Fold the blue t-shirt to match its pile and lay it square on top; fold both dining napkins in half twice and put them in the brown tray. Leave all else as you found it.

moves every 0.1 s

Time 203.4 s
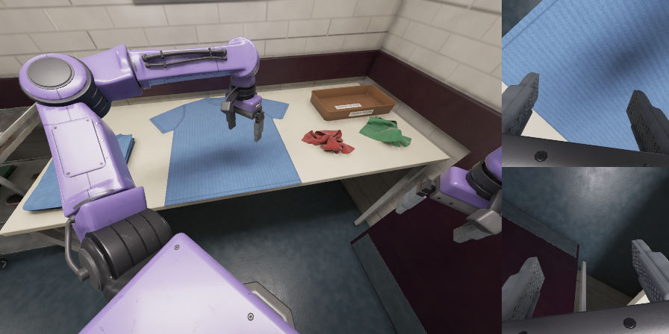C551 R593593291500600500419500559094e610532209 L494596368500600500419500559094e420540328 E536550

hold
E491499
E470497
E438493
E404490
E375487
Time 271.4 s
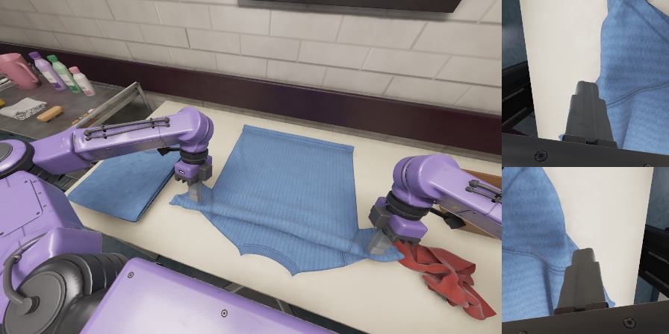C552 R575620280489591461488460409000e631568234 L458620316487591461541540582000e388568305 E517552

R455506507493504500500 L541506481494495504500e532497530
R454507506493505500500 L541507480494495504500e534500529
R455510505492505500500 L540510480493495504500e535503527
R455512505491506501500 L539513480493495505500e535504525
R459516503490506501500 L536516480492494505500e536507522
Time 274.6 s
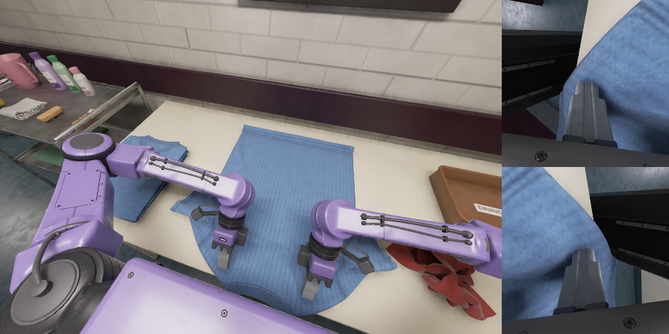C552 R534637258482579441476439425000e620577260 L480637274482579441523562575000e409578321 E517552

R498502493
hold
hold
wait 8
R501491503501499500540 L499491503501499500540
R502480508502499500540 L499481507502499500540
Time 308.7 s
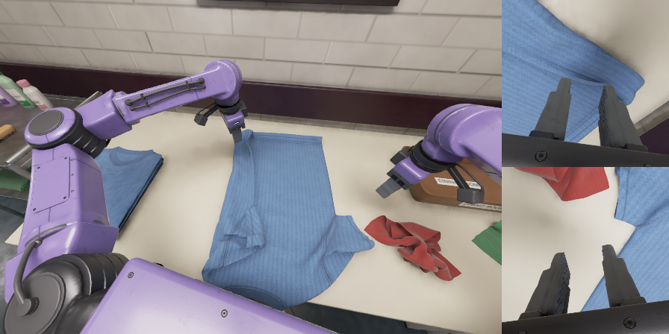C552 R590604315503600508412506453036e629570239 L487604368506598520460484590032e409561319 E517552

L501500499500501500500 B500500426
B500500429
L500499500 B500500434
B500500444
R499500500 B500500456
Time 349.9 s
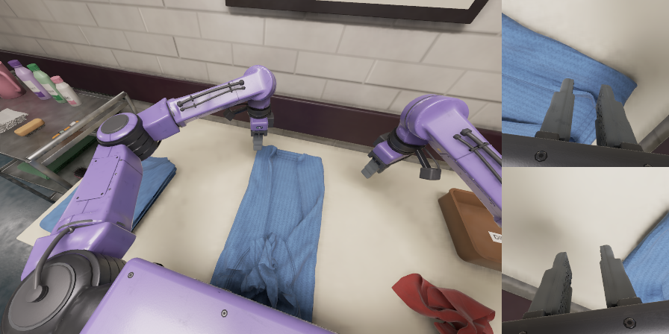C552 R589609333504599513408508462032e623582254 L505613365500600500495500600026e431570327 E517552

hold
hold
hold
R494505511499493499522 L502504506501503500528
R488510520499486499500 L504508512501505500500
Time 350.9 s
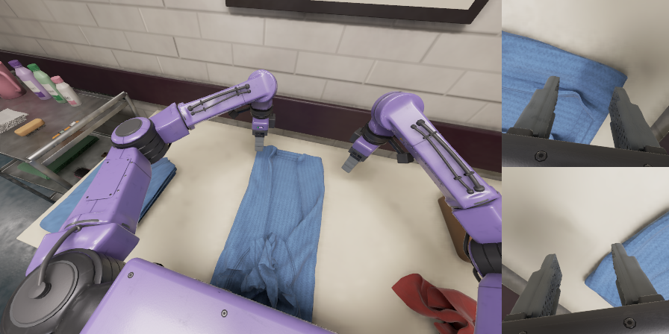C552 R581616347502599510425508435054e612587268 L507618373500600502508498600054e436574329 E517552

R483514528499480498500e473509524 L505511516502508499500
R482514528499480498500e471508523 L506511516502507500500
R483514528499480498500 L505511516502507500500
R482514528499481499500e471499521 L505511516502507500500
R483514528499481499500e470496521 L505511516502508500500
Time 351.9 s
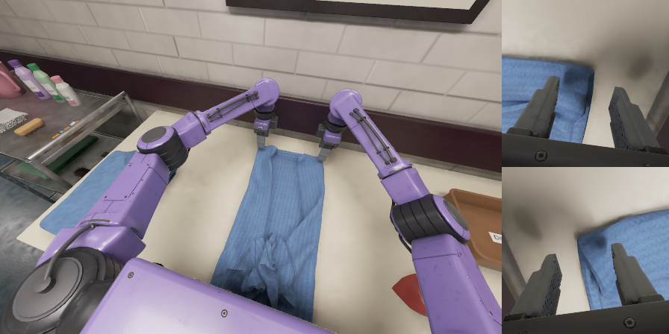C552 R567627369502600506471506405054e587587286 L512627386502600506530493595054e447579328 E517552

R501499500
hold
hold
hold
L500500500
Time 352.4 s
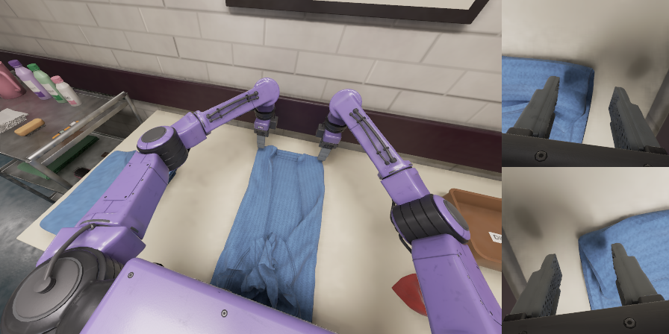C552 R567627370502600507471507405054e587587286 L512627386502600507530493595054e447579328 E517552

R500503499498500501500 L500503499498500500500
R499510497496500502500 L500510497496500501500e507507499
R497516496493500502500 L500516495493500502500
R497519495491500503500 L500520494491500503500
R497518496492500503500 L500518495492500502500
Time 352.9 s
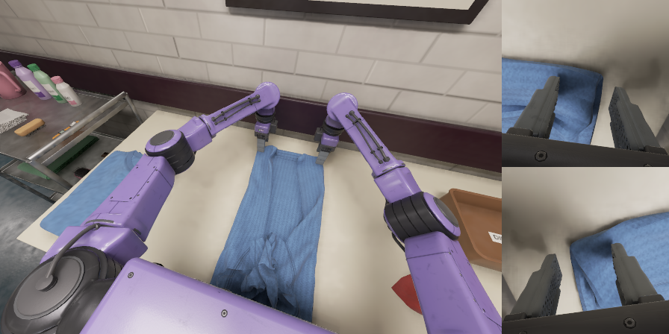C552 R566633368499600497471497404054e583587287 L512633384499600497530503595054e450581328 E517552

R499515497494500502500 L499515497494500502500
R499512498 L499511499
R499509499498500500500 L500509499
R500509500 L500509500
R501508501 L500509500
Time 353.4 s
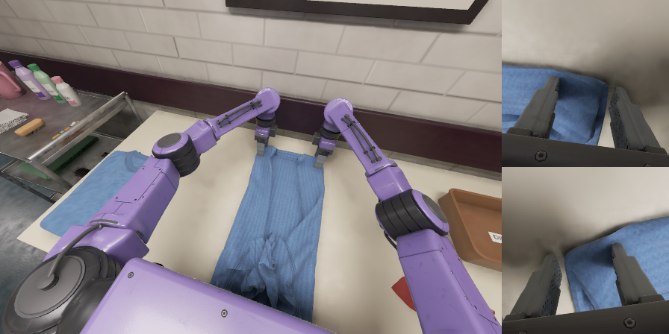C552 R566638368498600493471492405054e579587289 L512638384498600494530507595054e454583327 E517552

R500507500 L500507500
R500504500
L500503500
hold
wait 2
R500502501501500500460 L501502501500500500490
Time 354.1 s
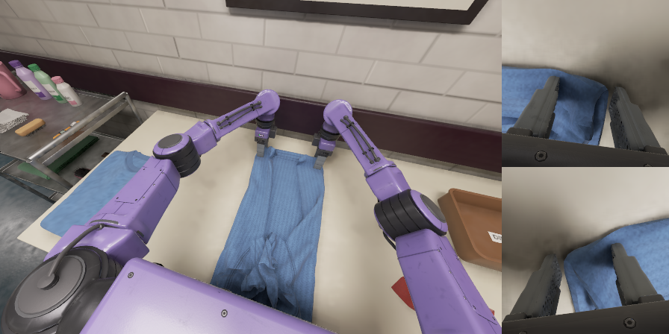C552 R566639368498600493471492405054e579588289 L512639384498600494530507595054e454584328 E517552

R500502501501500500460 L501502501500500500490
R500502501500500500460 L500502501500500500490
R501503501500500500490 L500503501500500500490
R501504501500500500493 L500503501500499500490
R501504501500501500493 L501503501500499500490
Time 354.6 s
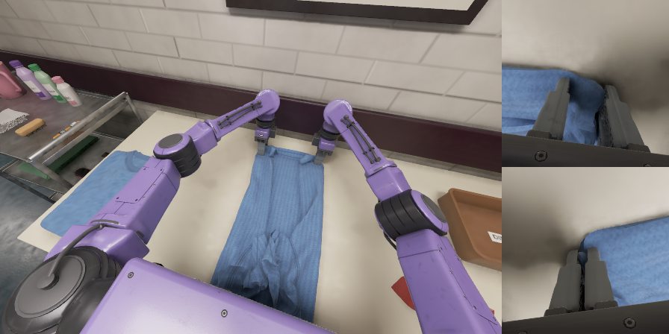C552 R566639368498600493471493405008e579588289 L512639384498600493530507595034e455584328 E517552

L501503501500500500490
L500503501500500500490
L500503501500500500490
L500504501500500500491
L500504501500500500491
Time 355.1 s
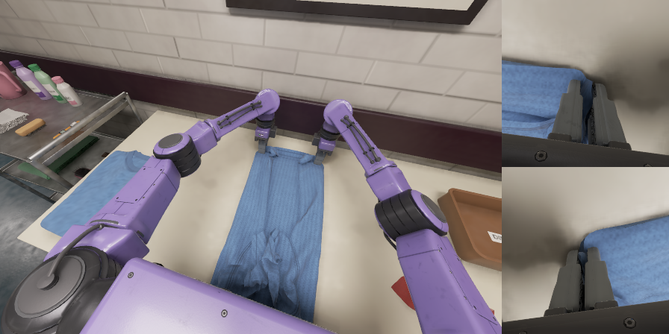C552 R566639368497600493470493405008e579588289 L512639384498600493529507595013e454584328 E517552

L500504501500500500493
L500504501500500501494
L500504502500500501495
L500504501500500500495
hold
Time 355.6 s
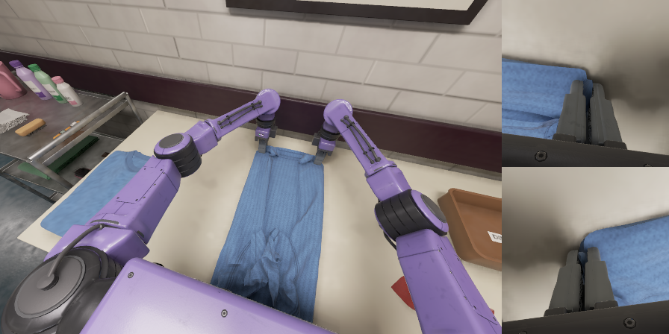C552 R566639368497600493470493405008e579588289 L512639384498600493530507595008e455583328 E517552

hold
hold
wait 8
L500504501500500501500
hold
hold
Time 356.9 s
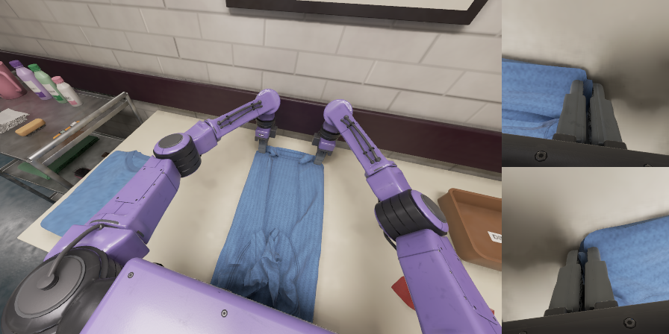C552 R566639368497600493470493405008e579588289 L512639384498600493530507595008e455583328 E517552

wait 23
R501498498502500499500e511508495 L499498499502500500500
R500492494504500498500e520512492 L498493497504500499500
R499488491505500498500 L496488495505500499500e477501503
R497485488504500498500 L496485492504500498500
R496481485504500499500 L495481487504500498500
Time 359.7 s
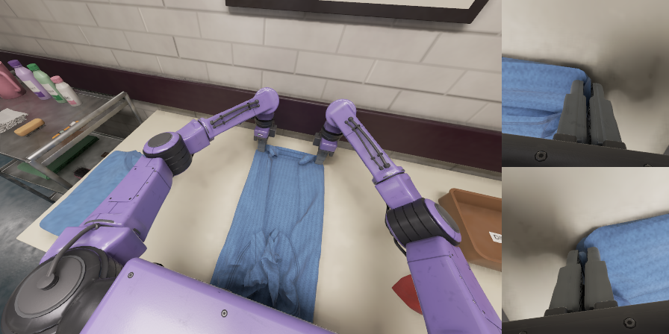C552 R565635365500600499470499405007e586591285 L511635382499600499530501595007e447583328 E517552

R495478481504500499500 L495478484504500498500
R494475477504500499500 L493475478505500499500
R492473473504500499500 L492473474504500499500
R491473472504500499500e523495487 L491473471504500499500e472490499
R491474471504500499500e521493488 L491473471503500499500e474491497
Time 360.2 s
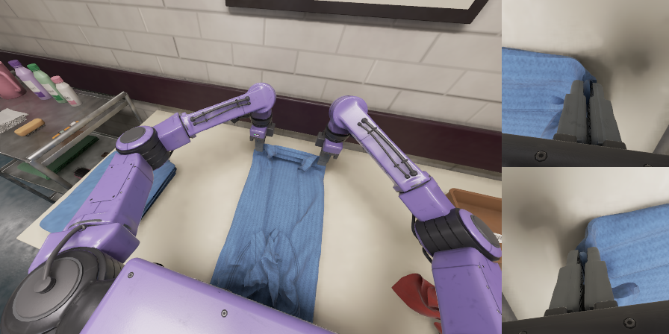C552 R562623354502600506470506405007e599590279 L508624372502600506530493595007e433579328 E517552

R491475471503500499500e519491489 L491474471503500499500
R492474471503500499500e518486490 L491474471503500499500
R491474471503500499500e517484490 L491474470503500499500
R491473471503500499500e515481491 L491474470503500499500
R491473472503500499500e514481491 L491473471503500499500
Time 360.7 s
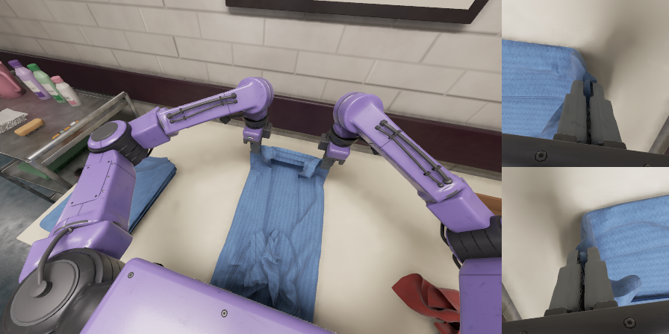C552 R558612341504599512471513405007e607584274 L504612358504599512530487595007e423573326 E517552

R491473472503500499500e513479491 L491473472504500499500
R491473472503500499500e512478491 L491473472504500499500
R491473471503500499500e511477491 L491473471503500499500
R491473471503500499500e509479493 L491472471503500499500
R491472472503500499500 L491472471503499499500
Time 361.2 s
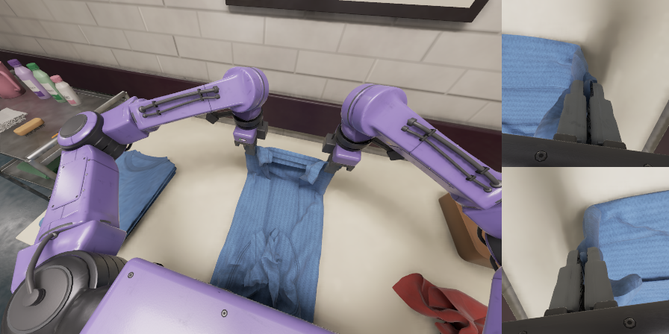C552 R554600329505598518471518406007e613574269 L500600346506598517529482594007e415565323 E517552

R492472472503500499500 L491472472504499499500
R492473472503500499500 L491473472504500500500
R491473472504500499500 L491473472504500499500
R491474473503500499500 L492475473503500499500e493485492
R494482481502500499500 L495483481e497491495
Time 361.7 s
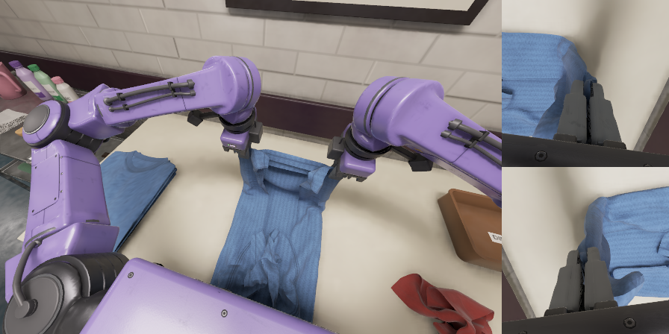C552 R550587315507597524471525408007e615563265 L495588332508597524528474592007e410557319 E517552

Le499496498
hold
hold
L500500501
hold
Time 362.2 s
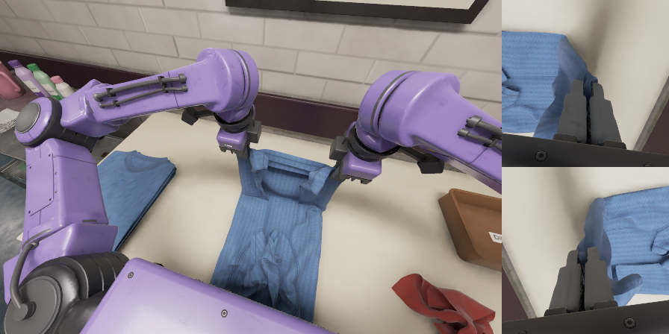C552 R549585313507597524472526408007e615561264 L495585330508597524528474592007e410556319 E517552

hold
hold
R499500500 L500500500
hold
hold
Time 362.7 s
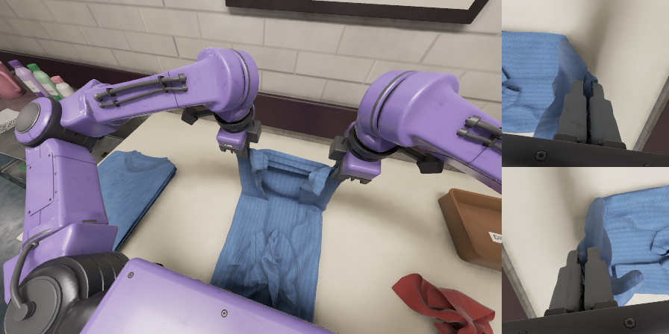C552 R549585313507597524472526408007e615561264 L495585330508597524528474592007e410556319 E517552

hold
hold
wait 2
R501499501 L500500501
R501499502 L500500502 B498500500
R501500503 L501500503 B497500500
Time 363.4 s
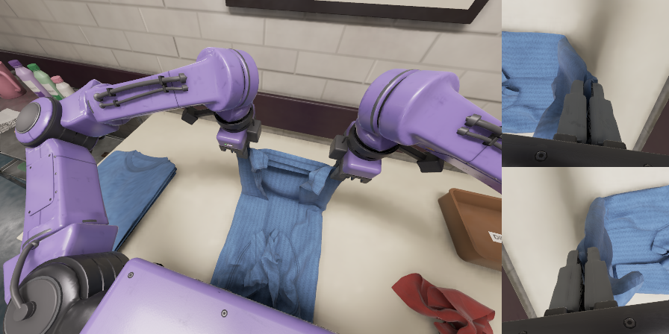C552 R549585313507597524472525408007e615561264 L495585330508597524528474592007e410556319 E517552

R501500503 L501499503 B496500500
R501500504 L502499504501500500500 B495500500
R502500506 L502500506 B494500500
R502500506 L502500507 B493500500
R503499507e497504504 L502500507 B493500500
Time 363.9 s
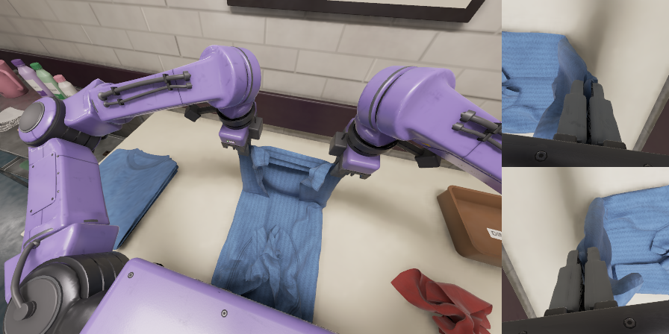C552 R550585316507597524472525408007e615561265 L496585333508597525529474592007e411556320 E517552

R503499508 L503499508 B492500500
R503500510 L503499510 B490500500
R503500511 L503499511 B489500500
R503500511 L503500511 B489500500
R503500512 L504500512 B488500500
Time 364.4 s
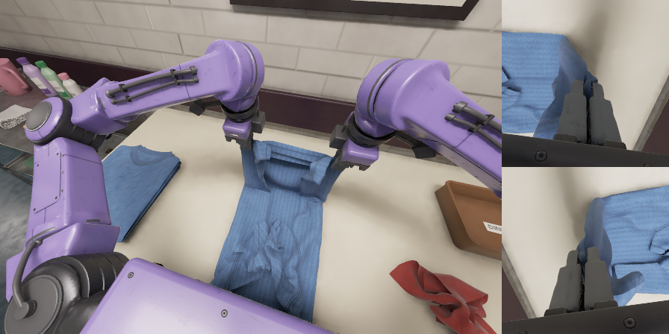C552 R552585321507597524472525408007e614563267 L497585338508597525529474592007e413556321 E517552

R504500513 L504500514 B487500500
R505500514 L504500514 B487500500
R505499514 L504499513e507505504 B486500499
R505500515 L505500515 B485500499
R504500515e495508507 L505500516 B485500500
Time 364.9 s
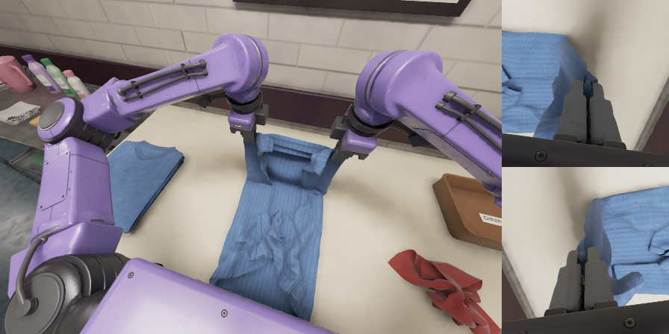C552 R554585327507597524472525407007e613564269 L499585345508597525529474592007e416558322 E517552

R505499516 L505500516 B485500500
R505500517 L505500516 B484500500
R505500517 L505500517 B483500500
R506500517 L505499517 B483500500
R506499518 L506499517e510504504 B482500500
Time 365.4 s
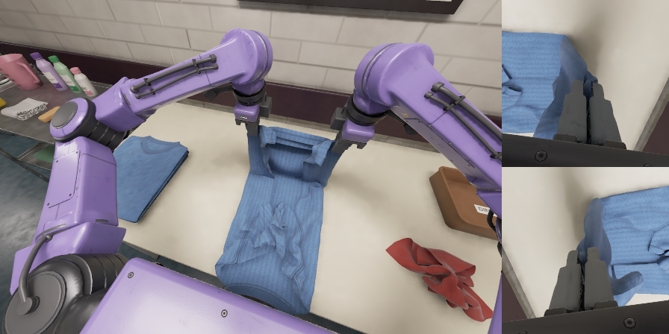C552 R556585335507597524472525407007e610567273 L502585352508597525529474592007e419559324 E517552

R506500518 L506500519e510505504 B482500500
R506500518 L506500519e510505504 B482500500
R505499518 L505499519e511504504 B482500499
R505499519 L505499519 B482500499
R505500518 L506500518 B482500500
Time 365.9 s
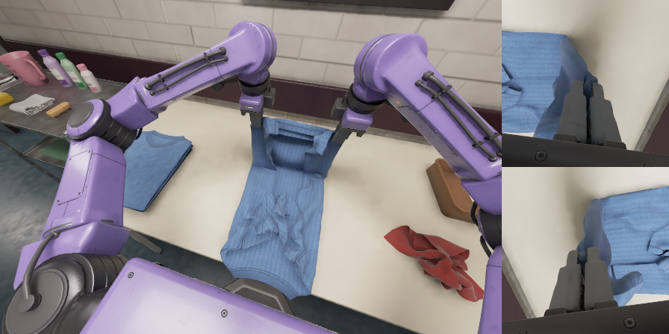C552 R559585344507597524472525407007e606568276 L504585361508597525529474592007e424560326 E517552

R506500519 L506500518 B482500500
R506500519e491506507 L506500518 B482500500
R506499518e489506509 L505499518 B483500500
R505500517 L505499518 B483500500
R506499518 L505499519 B483500500
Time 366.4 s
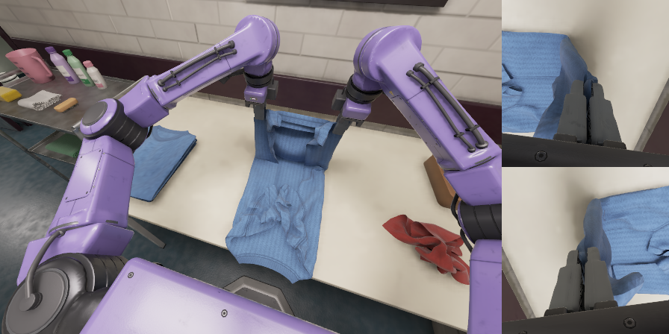C552 R561585353507597524472525407007e602570280 L507585370508597525529474592007e430561327 E517552

R505500517 L505501517 B483500499
R506500517 L505500516e513504503 B484500500
R505500517 L506500516 B484500500
R505500516 L505500517 B484500500
R504500515e488502508 L505500516 B485500499
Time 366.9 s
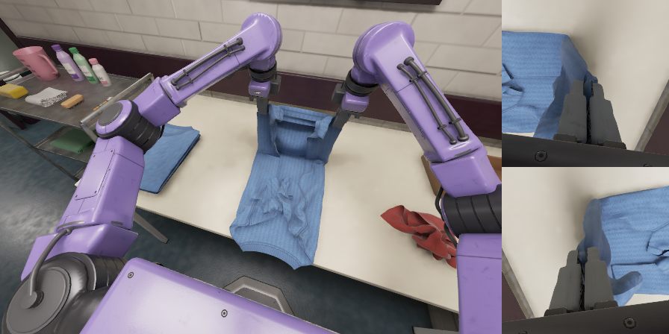C552 R564585360507597524472525407007e597571283 L509585378508597525529474592007e436562328 E517552

R505499514e489503506 L504499514 B486500500
R504500514e488501507 L505499514 B486500500
R505500514e488500507 L504500514 B487500500
R503499513 L504499513 B488500500
R504499512 L503499512 B489500500
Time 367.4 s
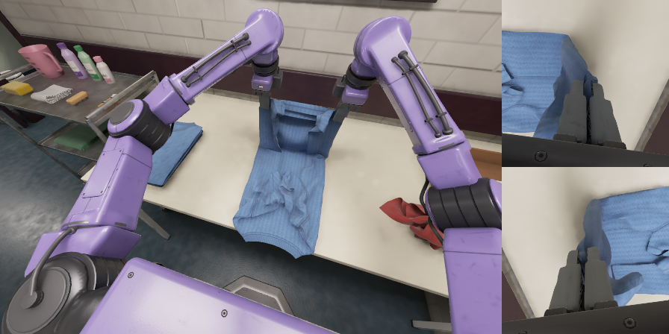C552 R566585367507597524472525407007e591571286 L511585384508597525529474592007e441562328 E517552

R504500511 L504500511 B489500500
R503499510 L503500510 B490500500
R503500509 L503500509 B491500500
R502500508 L502499508 B492500500
R502500508 L502499507 B493500500
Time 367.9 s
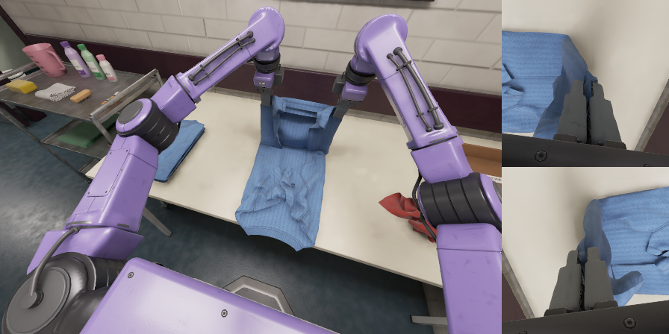C552 R567585371507597524472525408007e587569287 L513585388508597525529474592007e445562328 E517552

R502499506 L502500506 B494500500
R502499505 L502500505 B495500499
R501500504 L501500505 B496500499
R501500504 L502499503 B497500500
L501500502 B498500500
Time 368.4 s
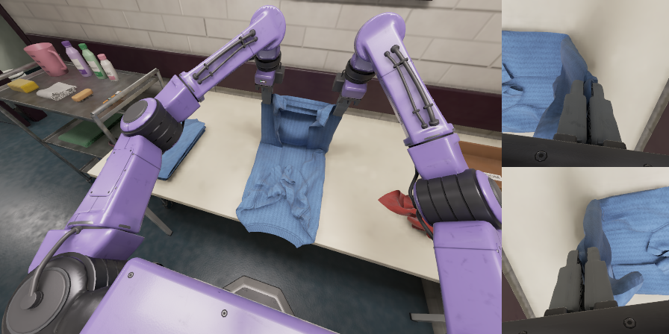C552 R568585374507597524472525408007e585568288 L513585391508597525529474592007e448561327 E517552

L501500501
hold
hold
hold
hold
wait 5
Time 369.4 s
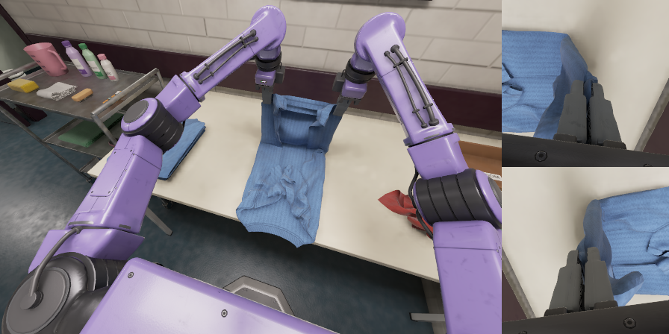C552 R568585374507597524472526408007e585568288 L514585391508597525529474592007e448561327 E517552

R496503489501500500500e517505492 L496504488501500500500
R493508477502500499500e531510486 L493508476502500499500
R490513468502500499500 L490513467502500499500
R489515466502500499500 L490514465502500499500
R490516467502500500500 L490516466502500500500
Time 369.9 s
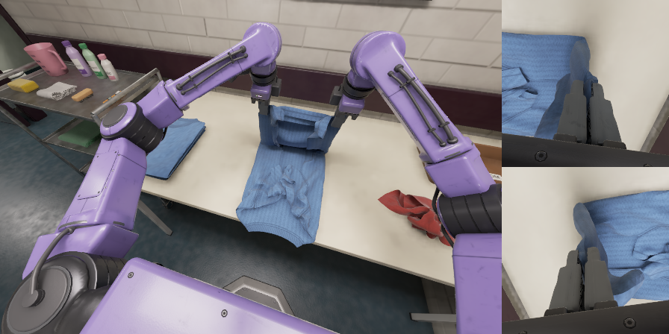C552 R565588364509596527472529408007e596572283 L511588381509596528528471591007e436564328 E517552

R490518468502500500500e525514484 L490517468502500500500e470508497
R491519470502499500500e522515485 L491518470502500500500e474510497
R491520471503499499500e519515485 L491519471502500499500e475511496
R492520473503500499500e517514485 L491521473502500499500e479512496
R492522474503500499500e515514486 L492522474503500499500
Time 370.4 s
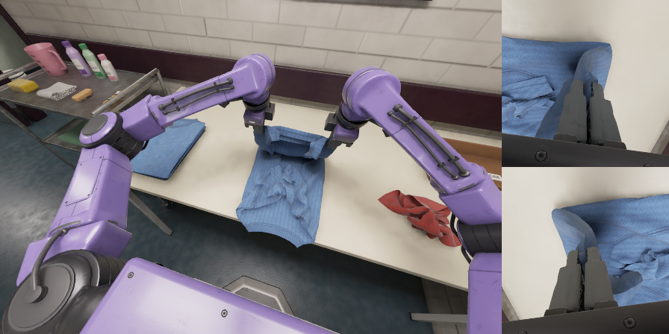C552 R561598350510594533473534410007e607579275 L506598366510594533528466590007e424569326 E517552

R492523475503500499500e514513486 L493523475503500499500
R493524476503500499500e513513486 L493523476503500499500
R493523476503500499500e510516487 L493523476503500499500
R493523476503500499500 L493524476503500499500
R493523476503500499500 L493523477503500499500
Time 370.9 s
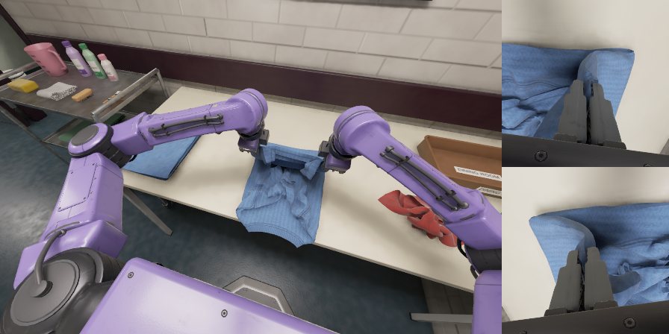C552 R557609338511592538473540412007e612586268 L503609355512592538527460588007e415574324 E517552

R493522477 L493522478503500499500
R493520479502500499500 L493519478
R494518480502500499500 L494518479502500500500
R494517480502500499500e504511491 L494517480502500500500
R494517480502500500500 L494517480502500499500
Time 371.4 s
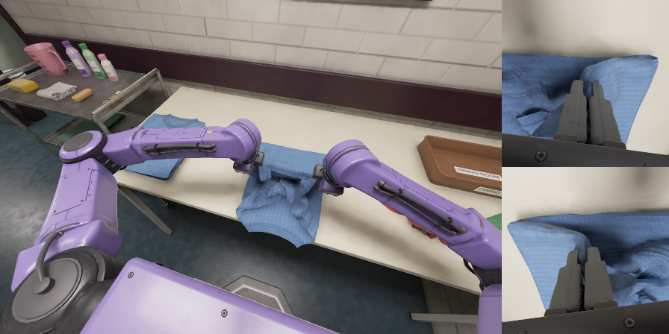C552 R554618329513590541474543414007e616590263 L500618345513590542526457586007e410577321 E517552

R494517480502500500500 L494517480502500499500
R494516480502500499500 L494517480502500499500e492510495
R494516480502500499500 L494516480503500500500e493511496
R494515481502500499500 L494515481
R496511487 L496510487
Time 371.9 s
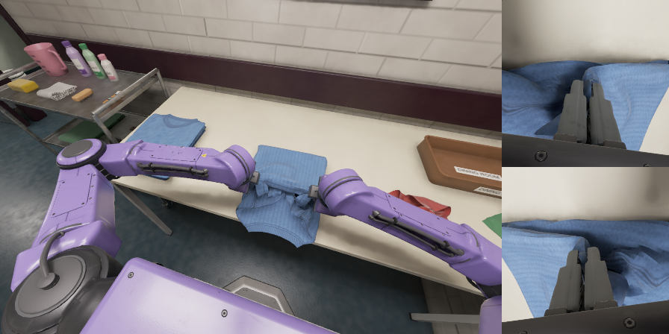C552 R552625320513589544474546415007e617594259 L497625337514588545526453585007e406581319 E517552

L498505494
R500501499
L500500501500500499500
L500500500
hold
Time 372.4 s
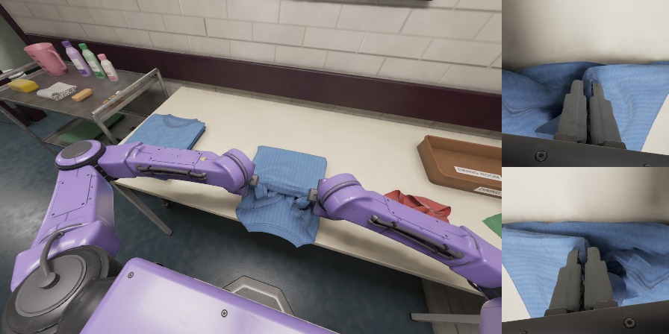C552 R551626319514589544475546415007e618594258 L497626335514588545526453585007e406582319 E517552

R500499500501500500500
R500500500
hold
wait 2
L500500500501500500500
R500496499499500500500 L500496500500500500500
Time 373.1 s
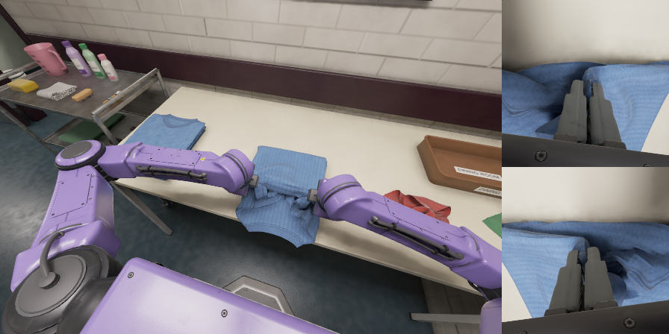C552 R551626319514588545475547415007e618594258 L497626335514588545526453584007e406582319 E517552

R500490499498500501500 L501490499499500501500
R499484498497500501500e500491505 L500484497497500501500
R499482496496500501500e499490506 L500483495496500501500
R497486491495500501500 L499486491494500502500
R496494487492500502500 L497494487492500503500
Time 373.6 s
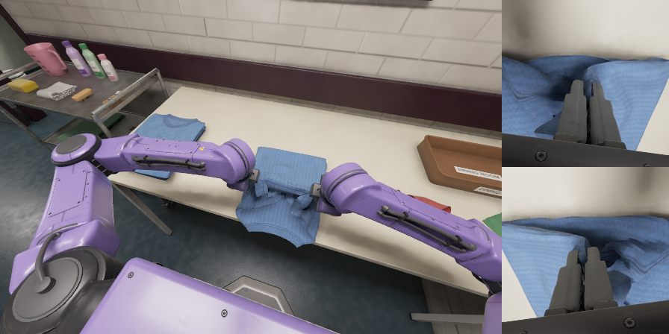C552 R550620317512591540474541413007e618590260 L497620333512591539527459587007e407578320 E517552

R495503484491500503500 L496502484491500503500
R496509484490501503500 L495509484491499503500
R496513486492501503500 L495513486492499502500
R497515489493500502500 L496516488493500502500e498509499
R497517491494500502500 L497518491494500502500
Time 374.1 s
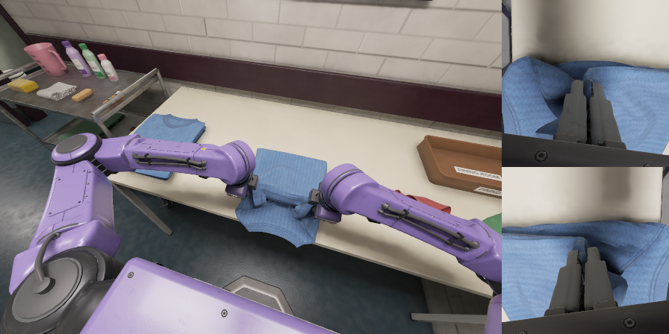C552 R549624311508596528472529409007e618589260 L495624327509596528527471592007e407577320 E517552

R498518493495500501500e499512497 L498518493495500502500
R499516495496500501500 L499515496
L500508498498500500500
hold
hold
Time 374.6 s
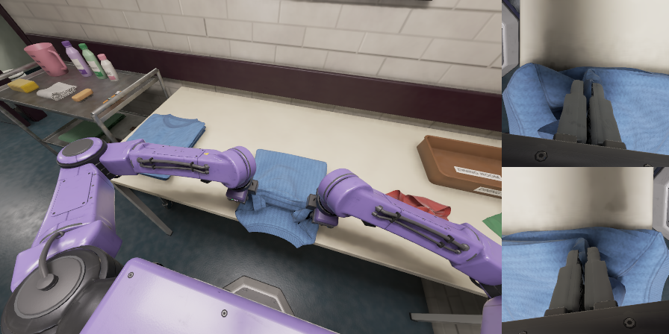C552 R548630309507597523472524407007e618593259 L494630325507597523528476593007e407580320 E517552

L499500500
R500500500
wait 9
R500500500500500500522 L500500500500500500523
hold
hold
